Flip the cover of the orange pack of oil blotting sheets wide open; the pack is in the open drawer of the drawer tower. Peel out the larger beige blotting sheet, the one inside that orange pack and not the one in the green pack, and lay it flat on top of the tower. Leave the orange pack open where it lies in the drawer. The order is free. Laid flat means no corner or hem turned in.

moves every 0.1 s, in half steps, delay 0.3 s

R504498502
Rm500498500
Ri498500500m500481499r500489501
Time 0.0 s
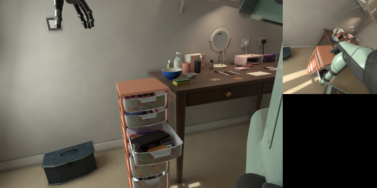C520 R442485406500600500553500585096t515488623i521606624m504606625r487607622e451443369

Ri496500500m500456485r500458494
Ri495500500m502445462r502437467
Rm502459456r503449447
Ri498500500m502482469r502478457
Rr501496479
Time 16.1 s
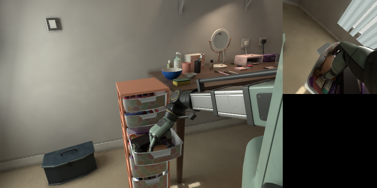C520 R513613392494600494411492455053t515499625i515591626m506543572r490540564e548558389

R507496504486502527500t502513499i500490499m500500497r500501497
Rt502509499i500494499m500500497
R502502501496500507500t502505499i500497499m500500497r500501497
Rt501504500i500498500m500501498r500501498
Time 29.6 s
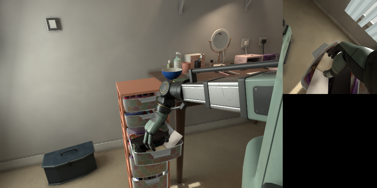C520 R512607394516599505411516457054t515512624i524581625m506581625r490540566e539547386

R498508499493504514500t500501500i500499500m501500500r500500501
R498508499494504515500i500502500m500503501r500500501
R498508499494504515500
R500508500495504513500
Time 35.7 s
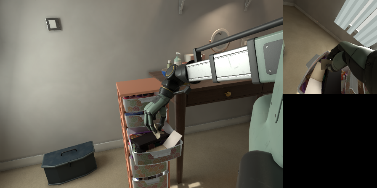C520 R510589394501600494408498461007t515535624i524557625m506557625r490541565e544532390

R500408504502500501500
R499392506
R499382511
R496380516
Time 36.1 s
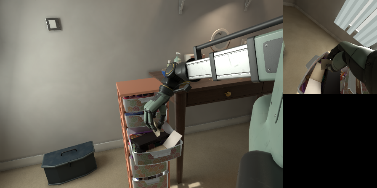C520 R510585394501600494408498461007t515535624i524557625m506557625r490541565e544528390

R493380526502500501500
R489384535
R484392548
R478400563
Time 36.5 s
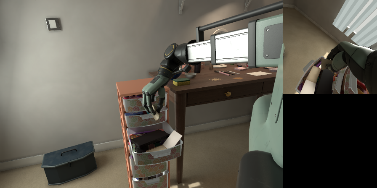C520 R509566396501600494408499461007t515535624i524557625m506557625r490541565e544513390

R472416578
R468434591502500501500
R465454601
R463472609
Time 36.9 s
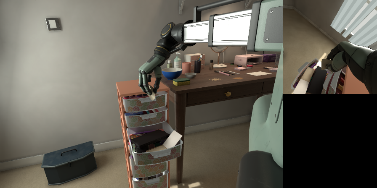C520 R507548403501600495408499461007t515535624i524557625m506557625r490541565e541498397

R462490611
R463506614502500501500
R464518612
R467526609
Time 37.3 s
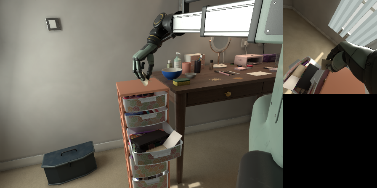C520 R501539419501600496408499461007t515535624i524557625m506557625r490541565e535490413

R474526597502500501500
R481524578
R488516548
R495508522502500501500
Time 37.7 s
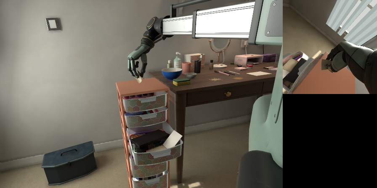C520 R494542438500600496408499461007t515535624i524557625m506557625r490541565e529492431

hold
R502498501
hold
hold
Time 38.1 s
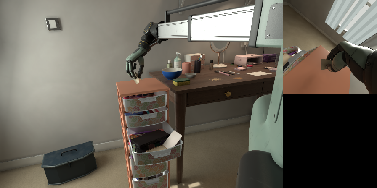C520 R491545448500600497408499461007t515535624i524557625m506557625r490541565e526495441

R504512500501500503500
R508526502
R517532507
R524526510
R530522511
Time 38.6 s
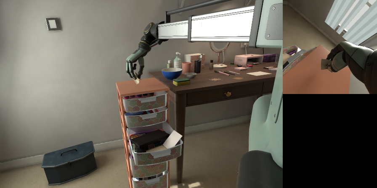C520 R492546448499600497408498461007t515535624i524557625m506557625r490541565e526495441

R530522511
R527520510
R520520508
R513516505
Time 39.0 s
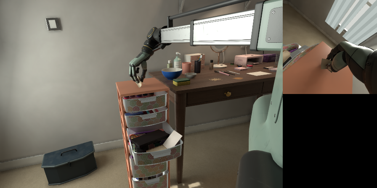C520 R495551450499600498408498461007t515535624i524557625m506557625r490541565e529500442

R508516502
hold
hold
hold
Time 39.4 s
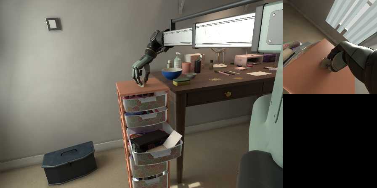C520 R498555451499600498408498461007t515535624i524557625m506557625r490541565e532503443

R500502500499500502500m500501500
Rt500494501i500506501m500506501
R502502501498500504500t500485501i500516501m500516501r500500501
Rt500479500i500522500m500521500
Rt500479500i500518499m500519499
Rt500481500m500511499
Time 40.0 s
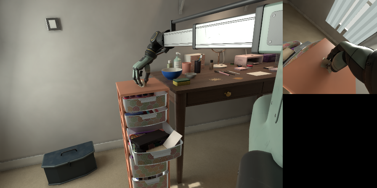C520 R498555451498600497408498461009t515535624i524558625m506558625r490541565e532504443

Rt500485500i500503500m500504500
Rt500488500
hold
Rm500499500
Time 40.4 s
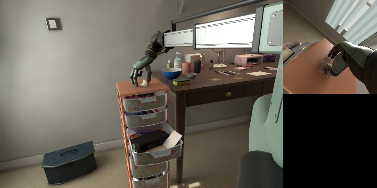C520 R498555451498600497408497461049t515516624i524580625m506581625r490541566e533505444

Rt500498500
Rt500499500
Rt500501501
Rt500502501
Rt500503501
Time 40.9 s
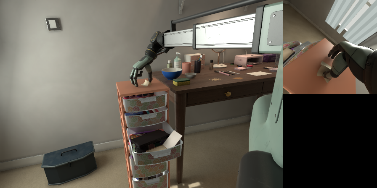C520 R498555451498600497408497461058t515508624i524581625m506581625r490541566e533504444

Rt501503500
Rt501504500
Rt501505500
hold
Rt500506500
R501500498t500506500
R501496498t500506500
R503490499500500500500t501506500
R508484502502500496500
R510482503t500501500
R508488502502500496500t500497500
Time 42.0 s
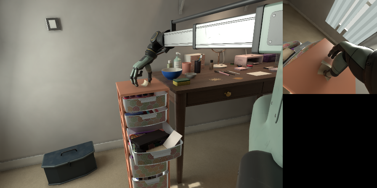C520 R498555451498600497408497461053t515513624i524581625m506581625r490541566e533504444

hold
hold
hold
R507490499503502499500t500502500i500498500m500498500
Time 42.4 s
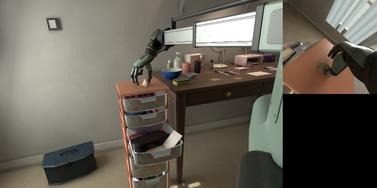C520 R499553452500600498408499461050t515516624i524581625m506581625r490541566e533502443

R512484499t500506500i500495500m500495500
R517482498t500509500i500491500m500492500
R518486496503500499500t500511500i500490500m500490500
R516490495t500511500i500489500m500489500
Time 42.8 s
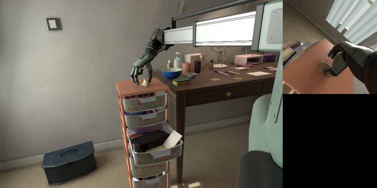C520 R500553452500600499408500462051t515514624i524580625m506580625r490541566e533502443

R515494492t500503499i499498499m500498499
R514498494t501515496i499492498m500492497r500500498
R514498496t499500500i500497500m500498500r500500501
Rt499500501i500498501m500497501
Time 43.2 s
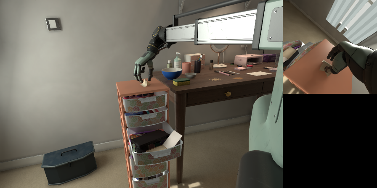C520 R502550451501600500408501462026t515527624i524567625m506568625r490541566e535499442

Rt500501500i500500501m500499500r500500501
R503498499t502519494i499491498m499491497r500500497
Rt500500501i500499500m500499500r500499500
Rt499494502i500502500m500502501
